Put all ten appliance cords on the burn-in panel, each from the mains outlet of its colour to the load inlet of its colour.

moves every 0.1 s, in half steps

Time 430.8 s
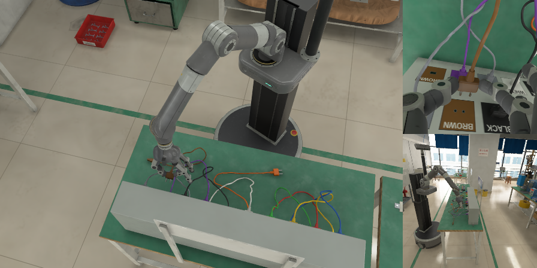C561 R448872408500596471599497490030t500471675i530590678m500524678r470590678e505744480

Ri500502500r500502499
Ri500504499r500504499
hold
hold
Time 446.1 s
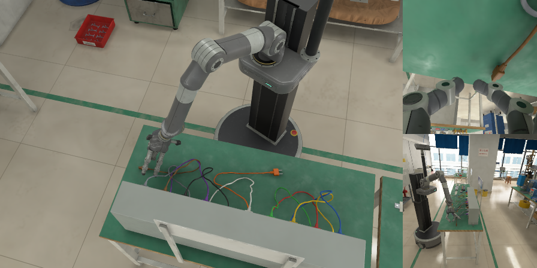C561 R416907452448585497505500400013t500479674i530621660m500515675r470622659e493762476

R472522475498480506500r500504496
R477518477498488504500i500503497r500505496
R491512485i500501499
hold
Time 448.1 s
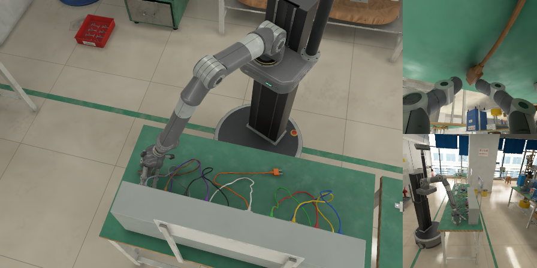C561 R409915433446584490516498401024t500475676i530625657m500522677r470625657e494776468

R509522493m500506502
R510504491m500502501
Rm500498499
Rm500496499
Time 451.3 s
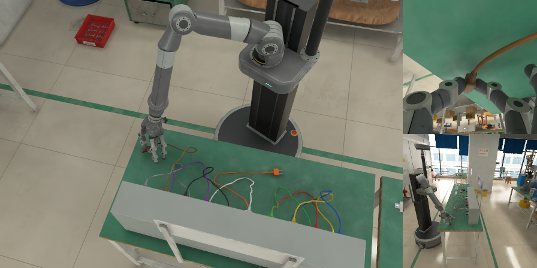C561 R412911461470585457574493434009t500482675i530594676m500515677r470603673e467770534

R502502512498462499500e495516533
R504502510498462499500e496512520
R505502509498462499500e497510507
R505502509498464499500e496510490
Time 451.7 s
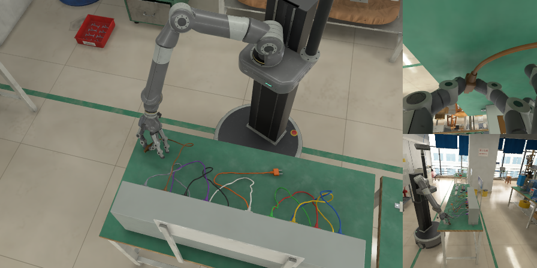C561 R413911463484585450591492458009t500482675i530594676m500515677r470603673e467773538

R505504509499464497500e497508481
R505504504499462497500e496510472
R507504505499462497500e495514470
R509510504497464497500e494524478
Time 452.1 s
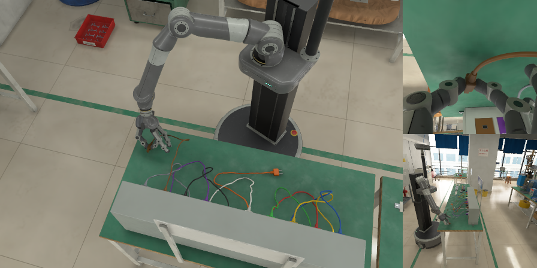C561 R415912464500585447599490486009t500482675i530594676m500515677r470603673e466775533

R516520503497466497500t500533482m500452467e491534485
R517524501497472497500t500528486i500496502m500457474r500502498e492534483
R514522497497480497500t500523489m500464480e494528478
R510514498499488497500t500518492m500471485e495520485
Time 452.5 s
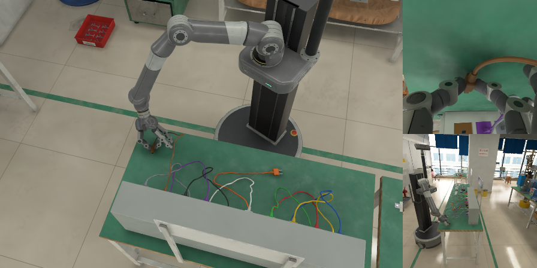C561 R418917465514583446599488508009t500482675i530591677m500515677r470600675e464782529

R503506499t500516494i500501500m500474488r500506496
hold
R500500500500500500500t500517493i500502499r500508495
hold
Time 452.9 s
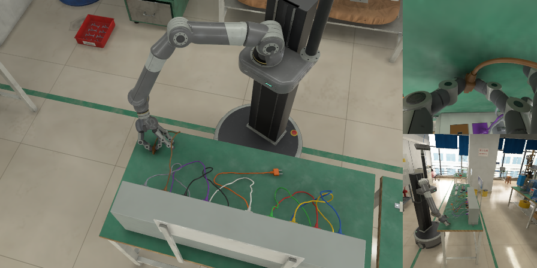C561 R419917465516583447599487510010t500481676i530592677m500515678r470601675e464783528

Rt500516493i500505498m500477489r500508495
Rt500509497i500515492m500487495r500508495
Rt500500499i500519489m500500499r500515490
Rt500497500i500522487m500504500r500519485
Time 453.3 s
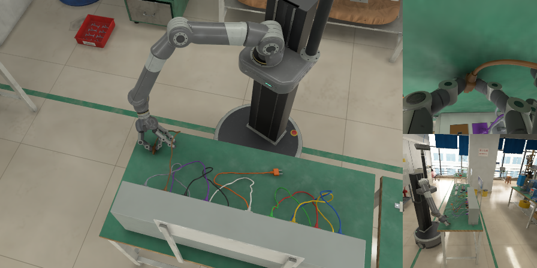C561 R419917465516583447599487510012t500481675i530605671m500516678r470610669e464783528

Ri500520486m500503500r500514488
Rt500497501m500502500r500509492
R498502499499502502500t500490501m500509500
R496502500500504506500t500488501m500509500r500503497
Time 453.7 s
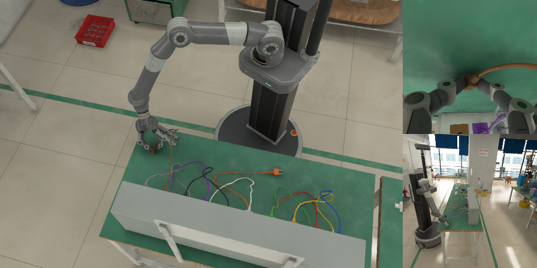C561 R419917464515583447599488509020t500479675i530624657m500522678r470619662e464783529

R496502500500504511500t500488501m500505500r500503497
R495504502500506511500t500490501r500503497
R495504502500506511500m500499500r500507494
R495504502500506511500
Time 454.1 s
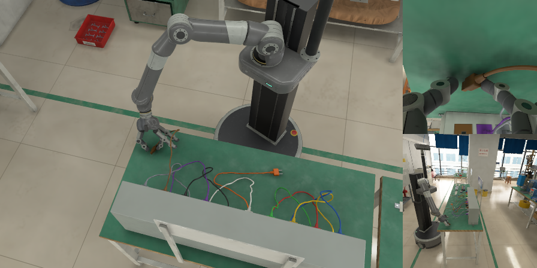C561 R417918465506584446600496505035t500469676i530625657m500527678r470619662e464780531

R497504501500504506500r500505496
R500502500501502503500t500499501r500503497
Rt500500501
R500502500500500500500t500501500
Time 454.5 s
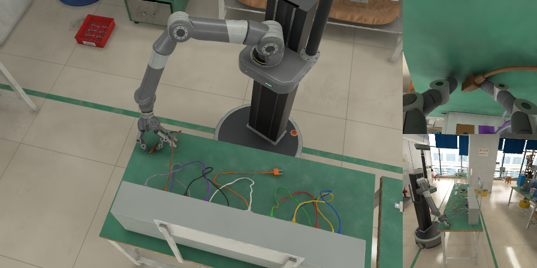C561 R417918465502584446600500503036t500468676i530625657m500527678r470624657e465779532

R500502500t500501500
Rt500502500
Rt500503500
R502502496t500499500m500503500
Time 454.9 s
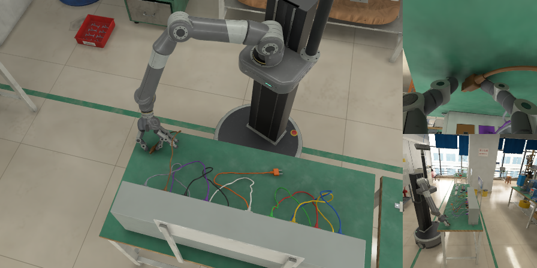C561 R417918465502584446600500503034t500469676i530625657m500527678r470625657e465780533

R502502490
R500502485t500498500
R497502488t500498500
R493500495
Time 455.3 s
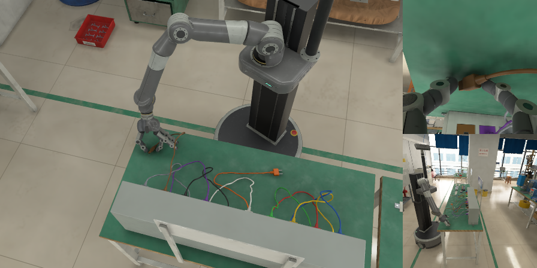C561 R416918463502584446600500503038t500468676i530625657m500529678r470625657e465780531

R490496502
R490494504
R491490505t500501500
R491488505t500501500
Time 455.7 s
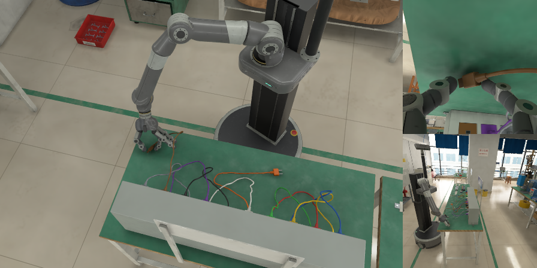C561 R414916464502584446600500503039t500468676i530625657m500529678r470625657e465780531

R489490506
R489492506
R489492506
R491494507
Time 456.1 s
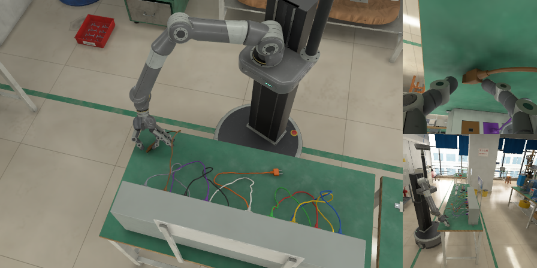C561 R412915465502584446600500503038t500468676i530625657m500529678r470625657e465779531

R491496505
R494498504
hold
hold
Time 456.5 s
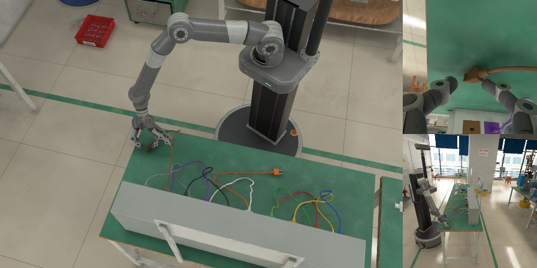C561 R411914466502584446600500503038t500468676i530625657m500530678r470625657e465779531

hold
hold
R502494501500510500500t500505500m500495500
R504486500500520500500
R512484498500524500500t500505500m500495500
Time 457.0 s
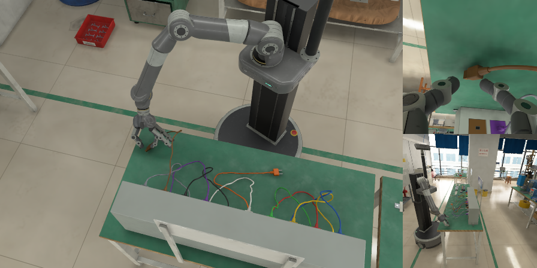C561 R411912466497584446600500493031t500472676i530625657m500526678r470625657e465776532

R518488499500524500500t500504499i500499500m500494498r500499501
R522494500500526500500t500513496i500497503m500480493r500494505e507478529
R522496499500526500500t500504499i500499500m500494498r500499501
R520496500500520500500t500510497i500495504m500487496r500495504
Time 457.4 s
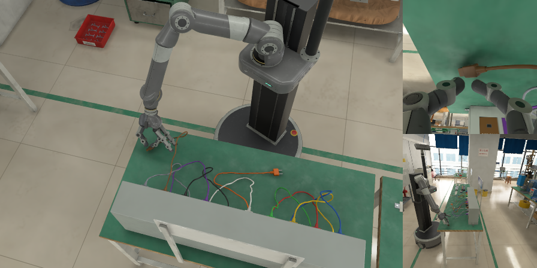C561 R415911466486584447597500474011t500480674i530622660m500513674r470622659e467771537

R518496499500516500500t500495502i500501498m500510504r500503497
R511498500500510500500i500503497
Ri500508493r500504497
Rm500505501
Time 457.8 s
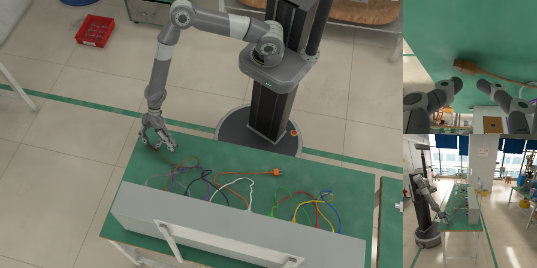C561 R417911466483584448595500468023t500476675i530619662m500522678r470625656e467770541

hold
hold
Ri500505496
hold
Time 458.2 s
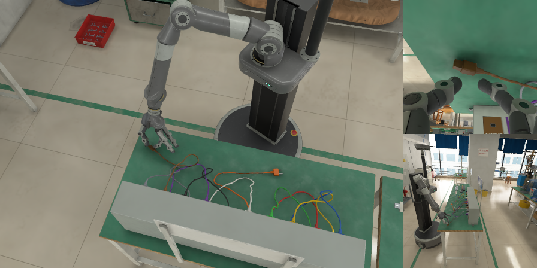C561 R417911466483584448595500468025t500475676i530623658m500523678r470625657e467770540

Ri500503497
hold
hold
hold
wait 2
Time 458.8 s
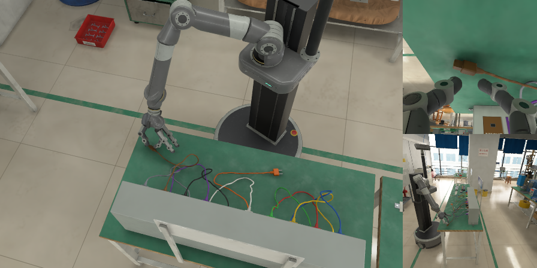C561 R417911466483584448595500468025t500475676i530625657m500523678r470625657e467770540

R502498496500520500500
R502496494500540500500
R503494497500550500500e499532569
R502490496500554500500
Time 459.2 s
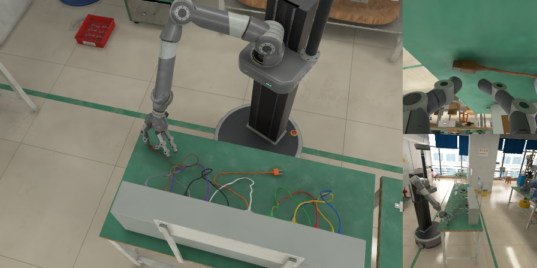C561 R417910465469584456581499442025t500475676i530625657m500523678r470625657e467774550

R501488492498558499500
R502490490498558499500
R500494489500558500500e490524478
R498496488502560501500e488510451
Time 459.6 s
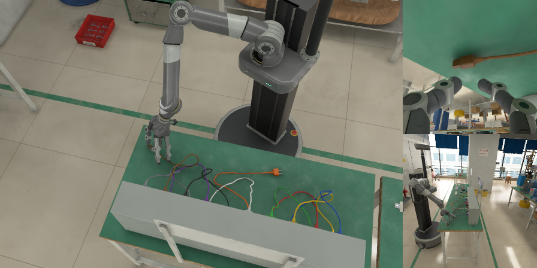C561 R417908463453584473548498412025t500475676i530625657m500523678r470625657e466781553

R501500487502560501500
R501504487500558500500
R500506489499558502500
R499510491502558501500
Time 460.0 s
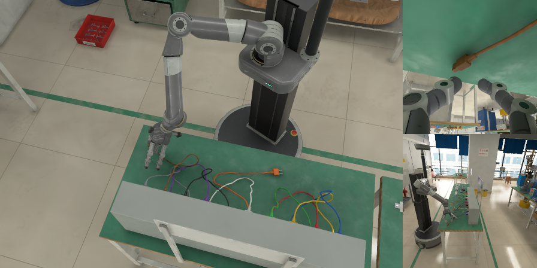C561 R417909462446584496504498400025t500475676i530625657m500523678r470625657e464785540

R499510491502558501500e494526432
R499508491502556501500e496532438
R499508493500546500500e499524445
R499508493500534500500e502514455
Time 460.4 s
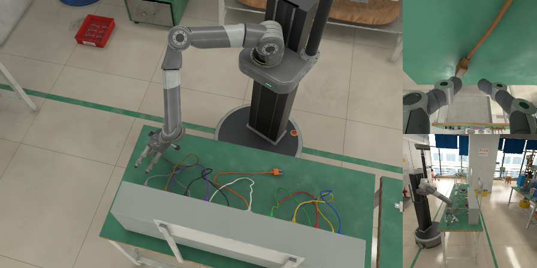C561 R416911460448584516466498406025t500475676i530625657m500523678r470625657e463791527

R500504496502520501500e502510470
hold
R500500500500500500500
hold
